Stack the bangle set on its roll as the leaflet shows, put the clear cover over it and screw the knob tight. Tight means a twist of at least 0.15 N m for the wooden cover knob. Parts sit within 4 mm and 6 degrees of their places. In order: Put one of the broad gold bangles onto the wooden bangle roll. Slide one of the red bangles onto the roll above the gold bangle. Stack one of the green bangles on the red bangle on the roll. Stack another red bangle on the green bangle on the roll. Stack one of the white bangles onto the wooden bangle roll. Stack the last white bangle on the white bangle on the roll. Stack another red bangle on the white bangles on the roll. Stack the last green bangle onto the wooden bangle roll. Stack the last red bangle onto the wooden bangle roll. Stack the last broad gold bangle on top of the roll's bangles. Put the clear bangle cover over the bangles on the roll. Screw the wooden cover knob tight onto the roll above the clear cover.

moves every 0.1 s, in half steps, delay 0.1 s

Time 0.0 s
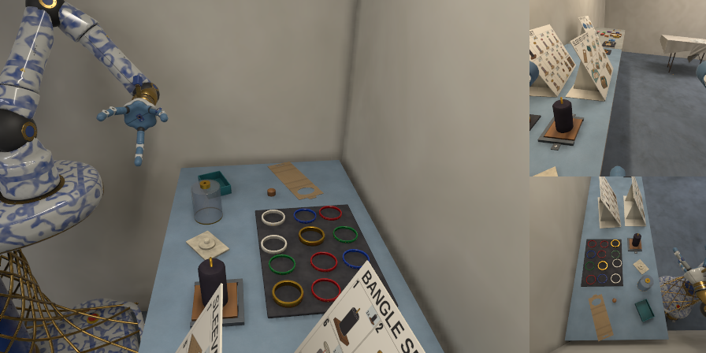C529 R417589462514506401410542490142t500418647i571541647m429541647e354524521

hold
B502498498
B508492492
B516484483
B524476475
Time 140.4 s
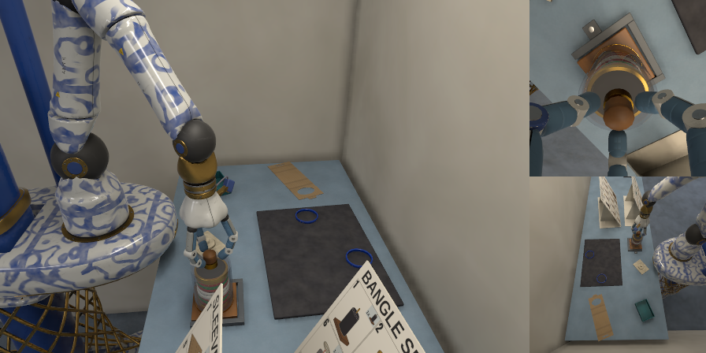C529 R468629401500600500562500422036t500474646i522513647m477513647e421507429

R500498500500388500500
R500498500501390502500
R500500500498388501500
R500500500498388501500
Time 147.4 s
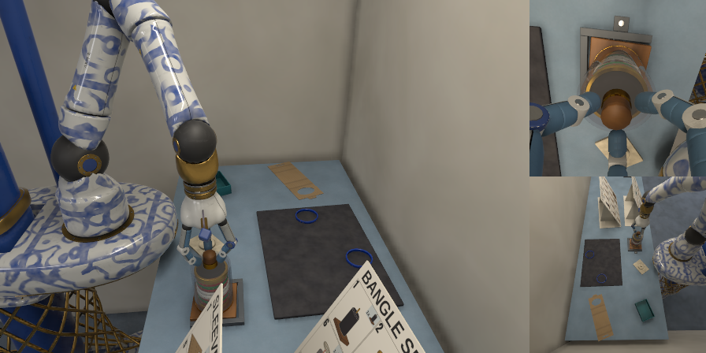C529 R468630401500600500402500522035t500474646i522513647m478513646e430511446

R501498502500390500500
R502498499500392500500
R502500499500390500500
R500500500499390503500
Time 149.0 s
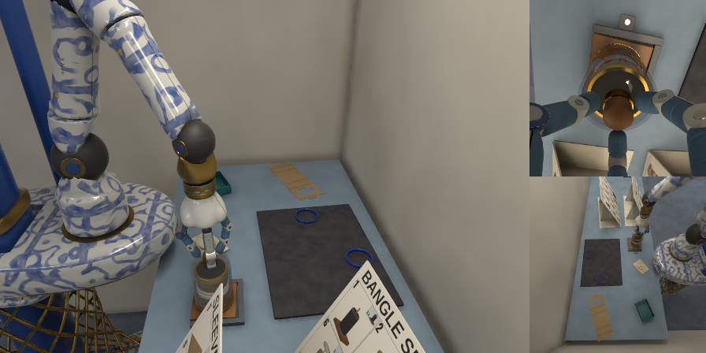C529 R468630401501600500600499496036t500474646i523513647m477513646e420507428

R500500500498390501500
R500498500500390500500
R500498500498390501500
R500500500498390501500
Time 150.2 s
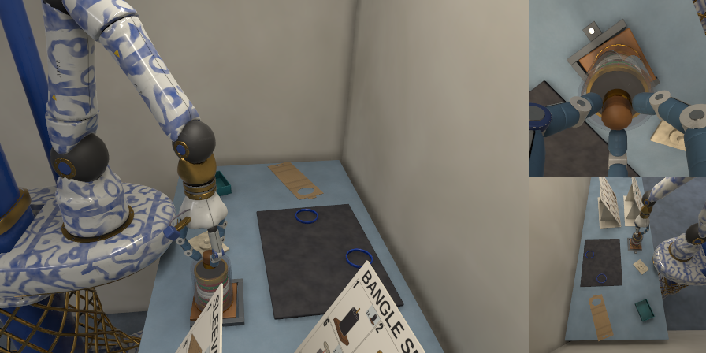C529 R468630401501600500445500583032t500475647i521512647m479512647e418507424

R500500500500500500500
hold
Rt500504500i497498500m503498500
Rt500506500i495497500m505497500
Rt500506500i495497500m505497500
Rt500501500i494497500m505497500
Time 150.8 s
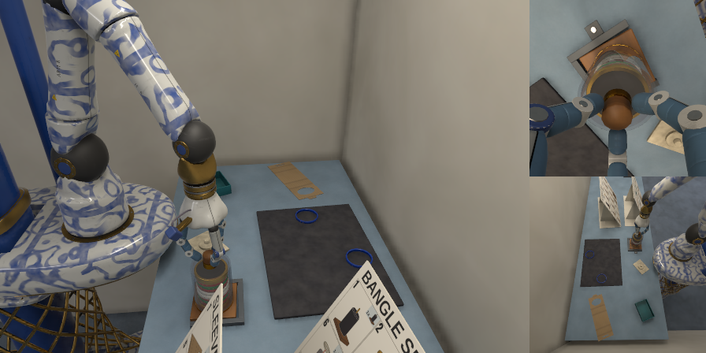C529 R468630401501600500443500582027t500478647i519511647m481511647e418507424

Rt500503499i497498499m503499499
Rt500506497i493496496m507496496
Rt500510496i490494494m511494494
Rt500511496i488493494m512493494
R500498500500508500500t500510496i489493494
R500498500500544500500
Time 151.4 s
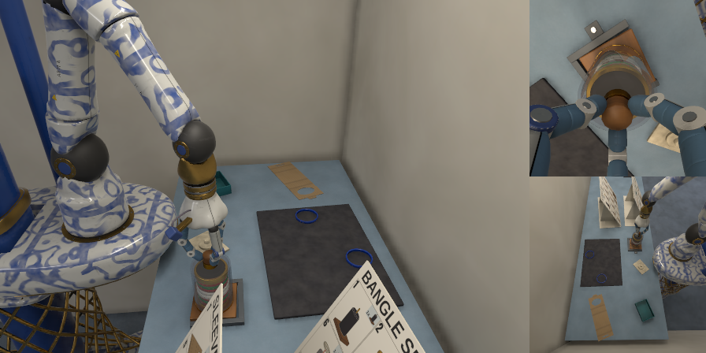C529 R468630401501600500444500583022t500480647i516510647m483509647e419507424

R500498500500584500500
R500498500502606499500
R500498500502610499500
R500498500502612499500
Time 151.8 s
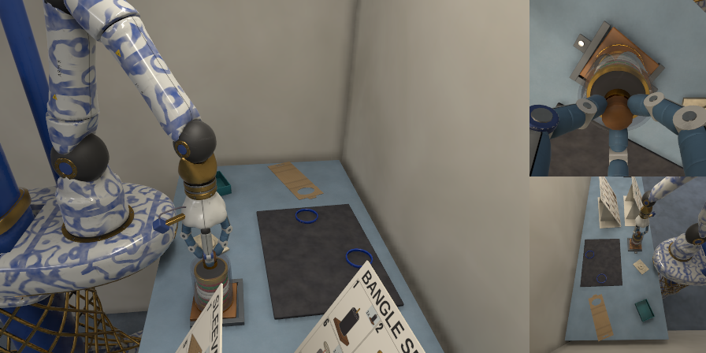C529 R468630401501600500501500600022t500480647i517509647m484510647e419507425

R500498500502612499500
R500500500502610499500e507500512
R498498501502610499500i488495494m510492494
R500498500502610499500
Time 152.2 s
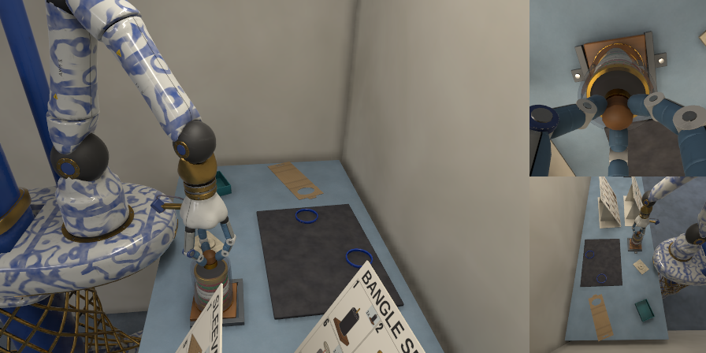C529 R468630401500600500566500575022t500481647i517509647m484510647e420507426

R499498498502612499500
R500498500502612499500
R500498500502610499500
R498498501502610499500
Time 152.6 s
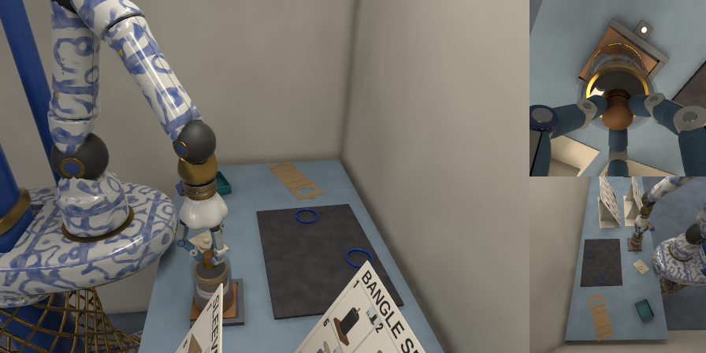C529 R468630401500600500600500494022t500481647i517510647m484510647e421507428

R500498500500610500500
R500498500500610500500
R500498500502612499500
R498498501501612497500
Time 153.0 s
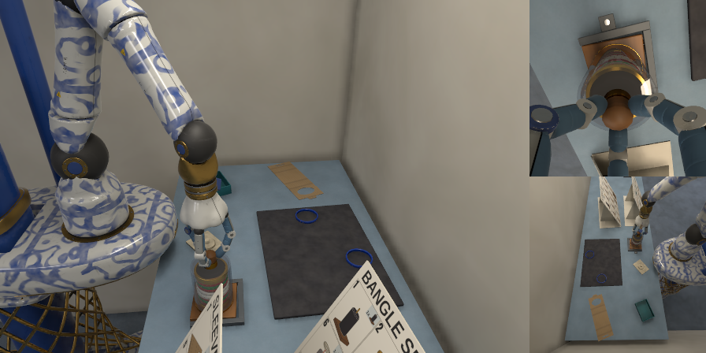C529 R468630401500600500573500431022t500481647i516510647m484510647e422507430

R500498500501610497500
R500498500502610499500
R500498500502610499500
R500498500500610500500
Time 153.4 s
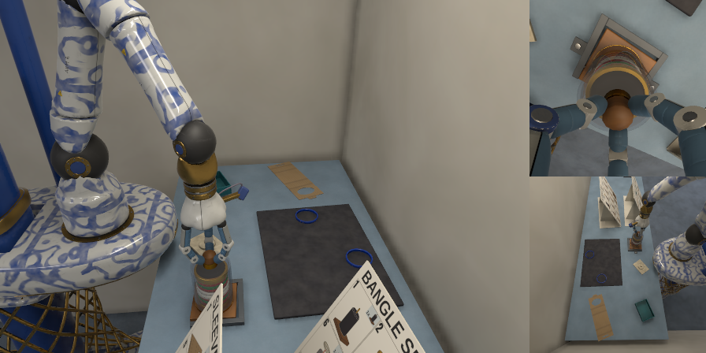C529 R468630401500600501500501400022t500481647i517510647m484510647e422507431

R499498498500612500500e509504525
R499498498499610498500i488494494m509491494
R500498500499610498500
R500498500500610500500
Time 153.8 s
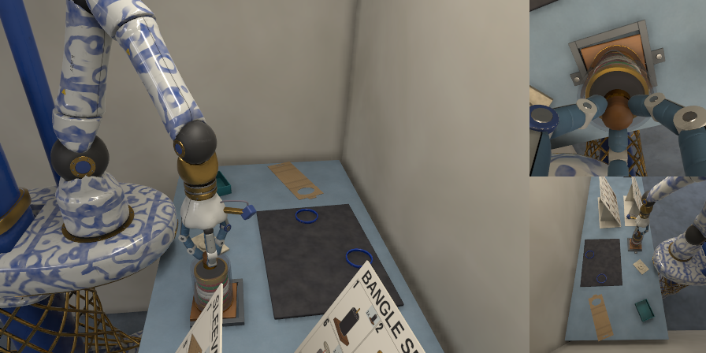C529 R468630401500600500428500431022t500481647i517510647m484510646e424508436

R500498500502610499500
R499498498499610498500
R497498499499608498500
R498498501500610500500
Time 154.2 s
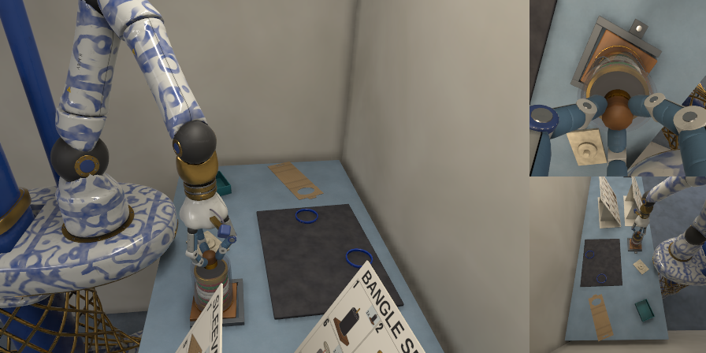C529 R468630400500600500401500515022t500481647i516510647m483509646e429511444

R497500499500602500500t500507497i491495496m508495496e540532565
R500498500500566500500t500502499i497498499m503498499
R500498500500524500500t500499500i501500500m499500500e515514524
Rt500499500i501501500m499500500
